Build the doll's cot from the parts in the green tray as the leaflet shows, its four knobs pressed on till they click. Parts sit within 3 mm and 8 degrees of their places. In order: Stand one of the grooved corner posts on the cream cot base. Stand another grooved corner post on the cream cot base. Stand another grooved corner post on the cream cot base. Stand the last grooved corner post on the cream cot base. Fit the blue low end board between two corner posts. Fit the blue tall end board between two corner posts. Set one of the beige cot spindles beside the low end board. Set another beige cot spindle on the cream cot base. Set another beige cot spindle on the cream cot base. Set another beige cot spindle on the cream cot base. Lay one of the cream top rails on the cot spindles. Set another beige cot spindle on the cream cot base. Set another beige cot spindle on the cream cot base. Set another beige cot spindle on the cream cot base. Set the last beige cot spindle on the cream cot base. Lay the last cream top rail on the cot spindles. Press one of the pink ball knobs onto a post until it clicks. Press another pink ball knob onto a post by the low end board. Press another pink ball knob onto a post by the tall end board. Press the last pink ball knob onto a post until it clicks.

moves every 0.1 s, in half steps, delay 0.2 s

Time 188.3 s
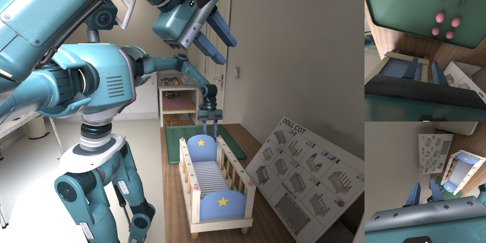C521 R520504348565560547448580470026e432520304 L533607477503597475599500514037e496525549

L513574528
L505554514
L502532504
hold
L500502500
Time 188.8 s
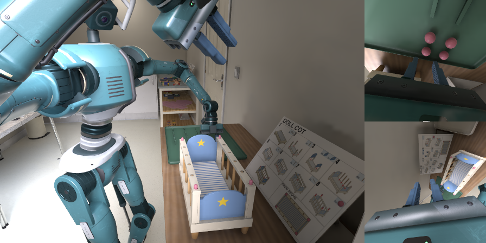C521 R520504348565560546448580470026e432520304 L536629486503595470599501513037e495534549

hold
hold
hold
L500512500498498500500
L500524502
L498530502
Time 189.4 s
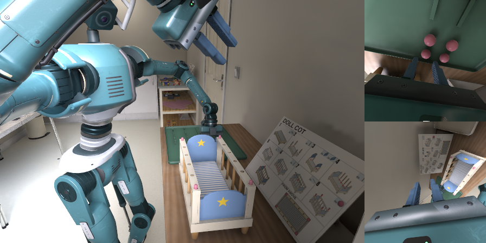C521 R520504348565560546448580470026e432520304 L536630486504595470599500513037e495534549

L498528502
L498526500
L500520500
L502512500
hold
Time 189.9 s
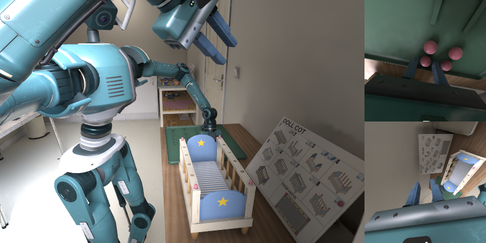C521 R520504348565560546448580470026e432520304 L536637486504595470599501514037e497537547

L500500500
L500500500500500502463
hold
L500500500500500500500
hold
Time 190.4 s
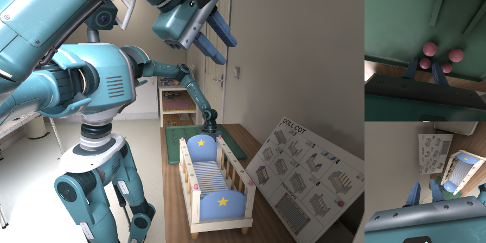C521 R520504348565560546448580470026e432520304 L536638486503595470599502514028e497538546

L500496500
L500480500e500484504
L500460500
L500434500
L500414500
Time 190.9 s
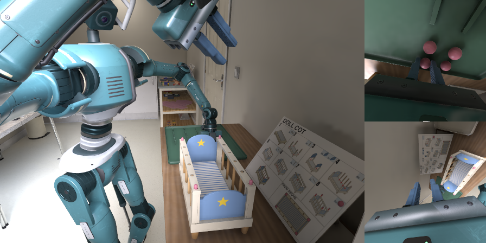C521 R520504348565560546448580470026e432520304 L536634486503595470599501514026e496535548

L500400500
L500396496
L503396482500498500500
L503402464
L506414442500496502500e525474483
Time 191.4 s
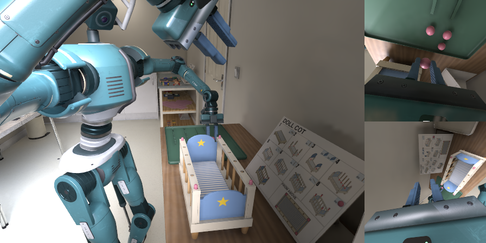C521 R520504348565560547448580470026e432520304 L536608485504595469599500515026e490527554

L509426426500494502500e541474465
L511434414500494500500e552476454
L511442410500494500500e554478448
L513452406500494500500e556476438
L514462400500494500500
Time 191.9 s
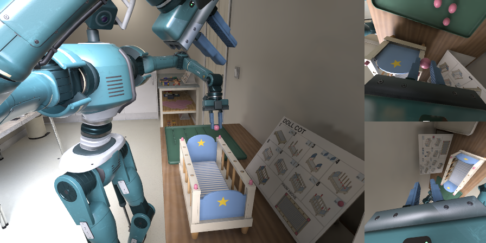C521 R520504348565560546448580470026e432520304 L539589465505595470598501520026e500520545

L514472396500494500500
L514476394498494498500
L514484394498492498500
L514490394500492500500
L514496394500494500500e536490399
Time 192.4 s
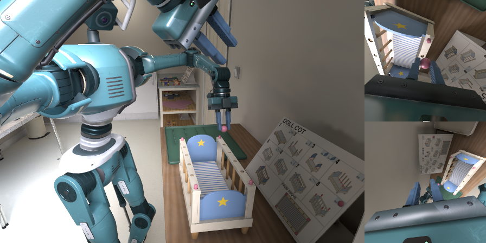C521 R520504348565560546448580470026e432521304 L542581441507595470597501525026e512516528

L514498392500494498500
L514500392498494498500
L512504394498492500500
L514506394500492500500
L514506392500494498500
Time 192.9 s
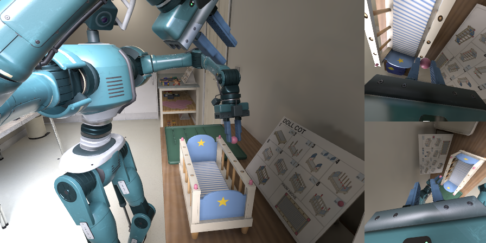C521 R520504348565560546448580470026e432520304 L546581412508595471595501531026e520515501

L514504392500494498500
L514504396498494498500
L513508402498494498500
L513516414498494498500
L508524448
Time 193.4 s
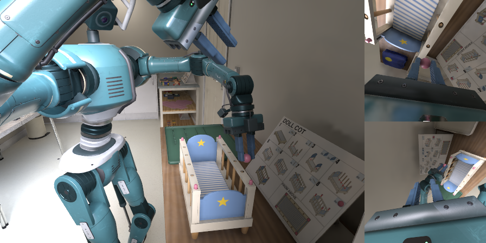C521 R520504348565560546448580470026e432520304 L549582381510595472593501537026e517520466

L505528480
L506520500
L504510502500500500500
hold
hold
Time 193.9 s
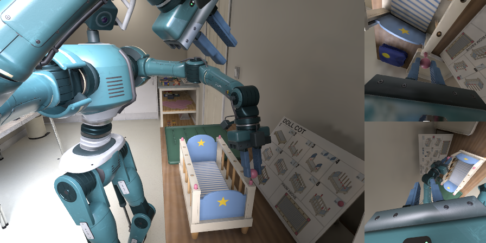C521 R520504348565560546448580470026e432520304 L550588375511595472592501539026e514524458

hold
hold
L498508500
L498516500
L498520500
L500518500
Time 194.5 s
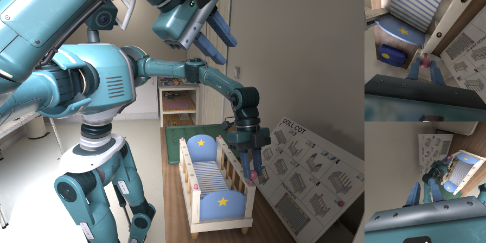C521 R520504348565560546448580470026e432520304 L550589375511595472592501539026e514525458

L500520500
L500522500
L500522498
L500524500502500500500
hold
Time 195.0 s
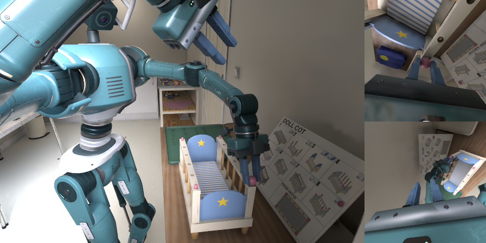C521 R520503348565560546448580470026e432520304 L550593374511595471592501539026e513528457

R504502498500500500500 L500522502
L500514502
L500506502
L500498502
L500492502
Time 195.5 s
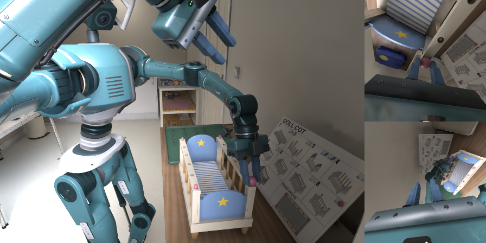C521 R520504348565560546448580470026e432520304 L550594374512595471592500539026e513528457

hold
L500494500
hold
hold
hold
L500502500
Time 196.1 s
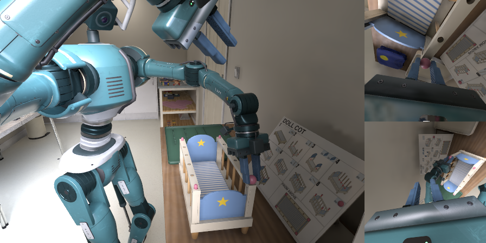C521 R520504348565560546448580470026e432520304 L550593374511595472592501539026e513527457

L500504500500500500511
hold
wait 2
L500498500
L498480500
L498458502
